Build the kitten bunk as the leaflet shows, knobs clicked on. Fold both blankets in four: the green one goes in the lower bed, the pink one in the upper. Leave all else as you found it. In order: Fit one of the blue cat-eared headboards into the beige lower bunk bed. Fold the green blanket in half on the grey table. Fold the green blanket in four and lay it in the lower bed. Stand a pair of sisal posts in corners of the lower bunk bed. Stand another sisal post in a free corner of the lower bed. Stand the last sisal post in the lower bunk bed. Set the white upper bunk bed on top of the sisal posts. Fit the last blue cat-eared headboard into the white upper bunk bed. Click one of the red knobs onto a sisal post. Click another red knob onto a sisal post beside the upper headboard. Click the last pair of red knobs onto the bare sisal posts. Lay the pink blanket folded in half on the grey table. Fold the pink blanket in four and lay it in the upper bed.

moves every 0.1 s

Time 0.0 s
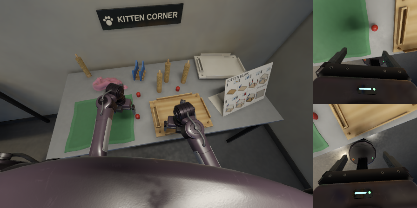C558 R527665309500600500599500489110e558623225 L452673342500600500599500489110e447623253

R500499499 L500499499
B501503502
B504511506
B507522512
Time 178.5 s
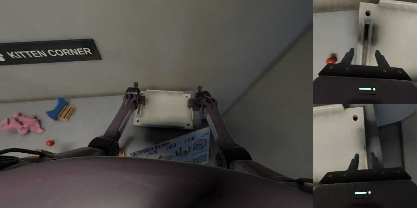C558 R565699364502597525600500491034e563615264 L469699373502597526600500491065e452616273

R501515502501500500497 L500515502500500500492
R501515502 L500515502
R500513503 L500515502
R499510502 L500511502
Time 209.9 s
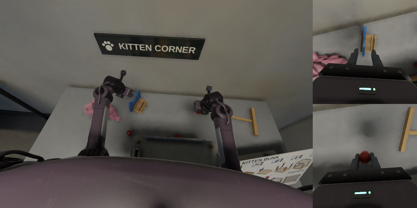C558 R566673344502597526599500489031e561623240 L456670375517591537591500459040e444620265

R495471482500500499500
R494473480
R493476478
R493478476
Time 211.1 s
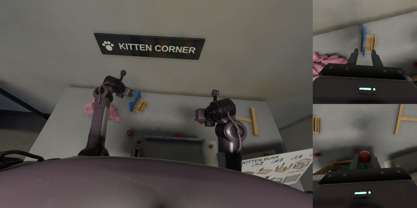C558 R557647317503597526599500489031e549622218 L456670375517591537591500459040e444620266

R498496494
hold
hold
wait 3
R501500498
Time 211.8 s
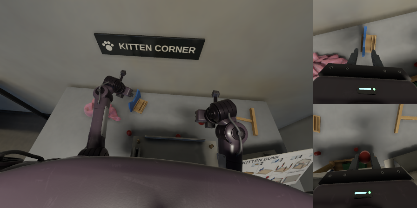C558 R556646315503597526599500489031e548621217 L456670375517591537591500459040e444620265

hold
R500500499
hold
hold
L500503500
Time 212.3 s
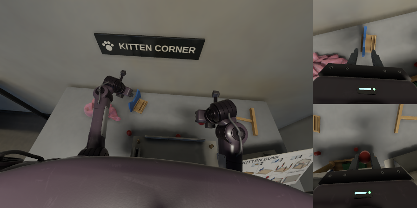C558 R556646315503597526599500489031e549621216 L456670375517591537591500459040e444620265

L500507501
L501513502
L501517504501500500500
L501520505
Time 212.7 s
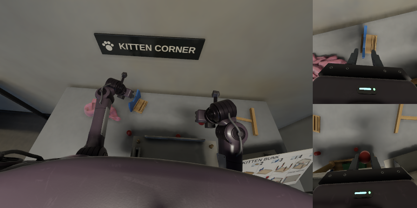C558 R556646315503597526599500489031e549621216 L456676376517591537591500459040e442620267

L502522506502500499500
L502523506
L502523505
L503521506501500500500
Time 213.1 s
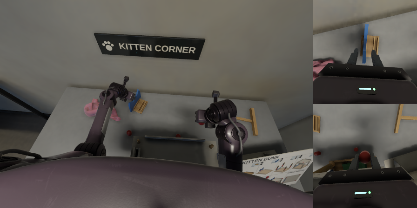C558 R557646315503597526599500489031e549621216 L457686379518590539591500458040e441618270

L504522506
L504522507501500500500
L503521508501500500497
L504521508
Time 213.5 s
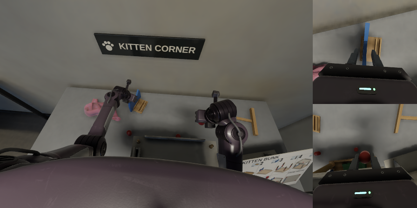C558 R556646315503597526599500489031e549621216 L458696383518590540591500459040e441615277

L504521508
L504518508
L504515507
L503511504
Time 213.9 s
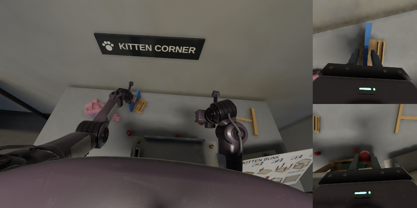C558 R556646315503597526599500489031e549621216 L460706387518590540591500459037e443608288

L502506501
hold
hold
hold
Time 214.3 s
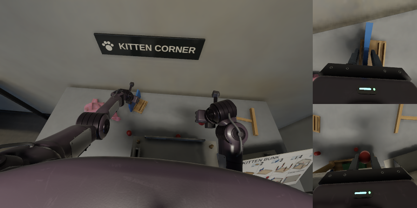C558 R556646315503597526599500489031e548621216 L460708388518590540591500459037e444605293

hold
L500498498500500500463
hold
hold
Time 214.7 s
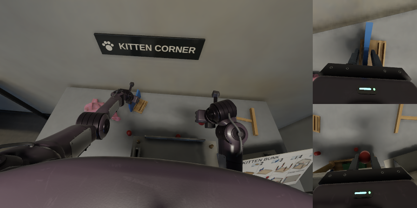C558 R556646315503597526599500489031e548621216 L460708388518590540591500458037e444605293

hold
hold
hold
hold
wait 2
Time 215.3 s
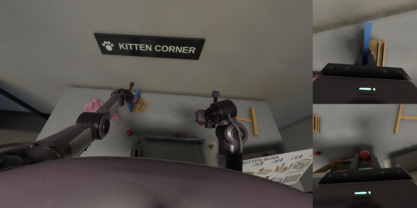C558 R556646315503597526599500489031e548621216 L460708388518590540591500459012e444605293

L500495498
L500490498
L500482498
L501476498
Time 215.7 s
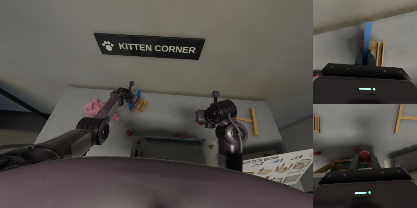C558 R556646315503597526599500489031e548621216 L460704388518590540591500459012e443609288

L501470497
L500466496
L500465495500498500500
L502465493500497500500
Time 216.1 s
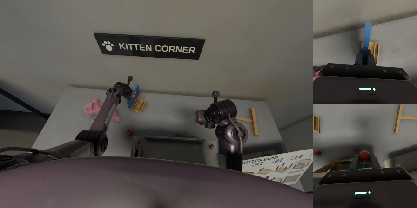C558 R556646315503597526599500489031e549621216 L460690387517590540592500460012e442615279

L503465489500496500500
L503466487500496500500
L503466486500495500500
L503467485500495500500
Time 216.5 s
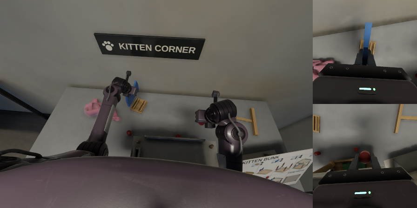C558 R556646315503597526599500489031e548621216 L462675381515590541594500466012e443619270

L504469483500495500500
L504470482500495499500
L504471479500495500500
L504473477500494500500
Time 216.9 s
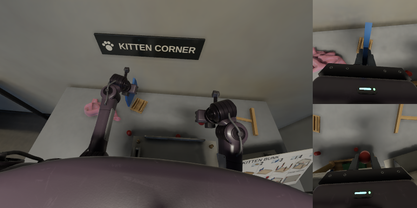C558 R556646315503597526599500489031e548621216 L463661373512590542596500473012e444621261

L505476474500494500500
L506478472500495500500
L506478472500495500500
L505478472500494500500
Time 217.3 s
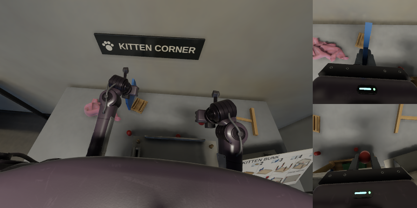C558 R556646315503597526599500489031e548621217 L465651362508590543598500482012e443623252

L505480474500494500500
L505481476500495500500
L504484479500496500500
L503487483500497500500
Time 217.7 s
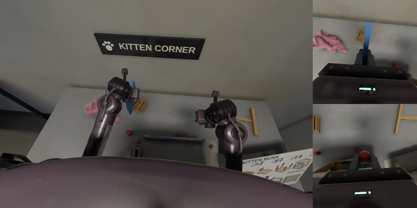C558 R556646315503597526599500489031e548622217 L467643351504590544600500490012e437623246

L502490488500498500500
L501494492
L501497496500499500500
hold
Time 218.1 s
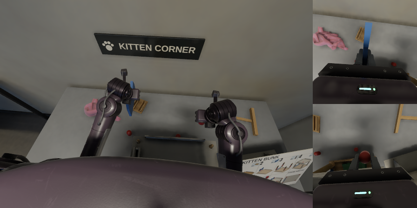C558 R556646315503597526599500489031e549622217 L468640348503590544600500492012e435623245

hold
hold
hold
B494499500
B484497500
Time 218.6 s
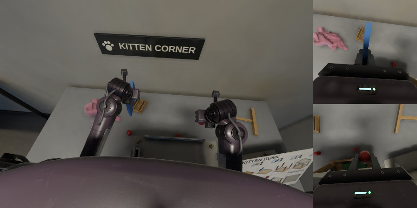C558 R557646315503597525599500489031e549621216 L468641348503590544600500493012e435623244

B473495500
B463492500
B454490500
B447489500
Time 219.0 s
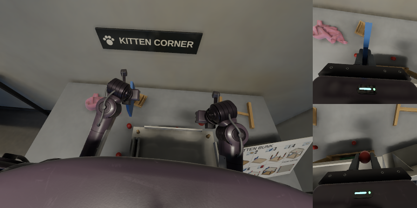C558 R557646314503597526599500489031e549621214 L468640347503590544600500493012e434623243

B442489500
L500500501 B439488501
B438487501
B438487500
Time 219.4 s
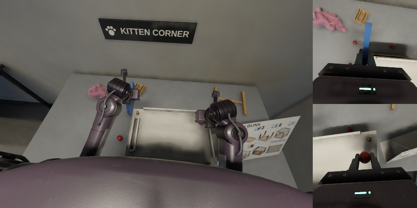C558 R557646315503597526599500489031e549621217 L468640348503590544600500493012e435623245

B440488500
B444489500
B450490500
B458492500
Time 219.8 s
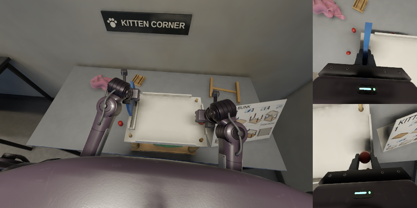C558 R556646316503597526599500489031e548622218 L468640349503590544600500493012e434623247

B467493500
B477495500
B487498500
hold
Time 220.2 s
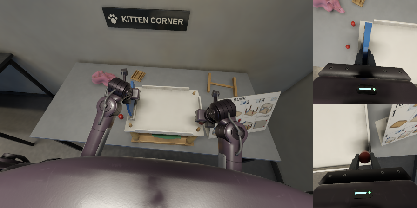C558 R556646316503597526599500489031e548622219 L468640349503590544600500493012e434623247

hold
hold
hold
hold
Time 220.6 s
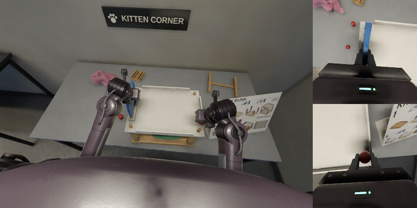C558 R557646315503597525599500489031e549621216 L468641348503590544600500493012e435623244

hold
hold
hold
hold
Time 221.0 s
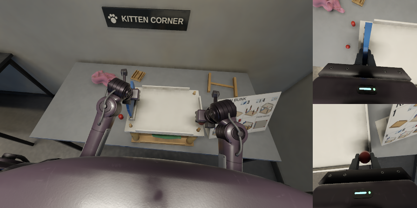C558 R556646316503597526599500489031e548622217 L468640348503590544600500493012e434623246

hold
L500502499
L500505498
L500507499
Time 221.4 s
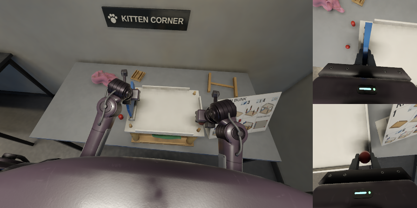C558 R556646315503597526599500489031e548621217 L468642348503590544600500493012e434623245

L500508500
L500508501
L500506501
hold
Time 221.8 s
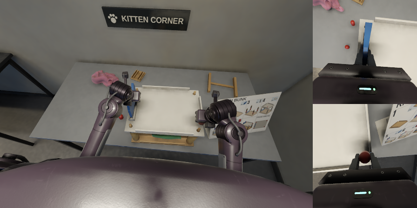C558 R557646315503597526599500489031e549622217 L468645349503590544600500493012e433623245

L500500498
hold
hold
L500500499
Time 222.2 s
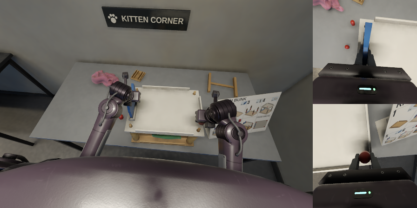C558 R557646315503597526599500489031e549622217 L468646349503590544600500493012e433623245

L500502499
L500504499
L500506499
L500506499
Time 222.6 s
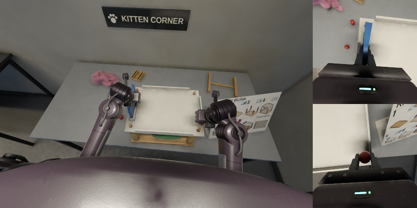C558 R557646315503597526599500489031e549621217 L468648349503590544600500493012e432622244

L500506498
L500506498
L500506499
L500506499
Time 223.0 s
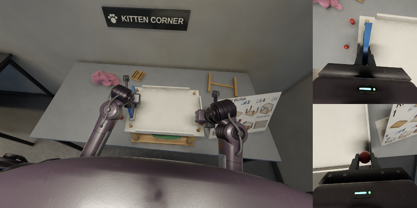C558 R557646315503597526599500489031e549622217 L468651349503590544600500493012e431622244

L500506499
L500504499
L500505499
hold
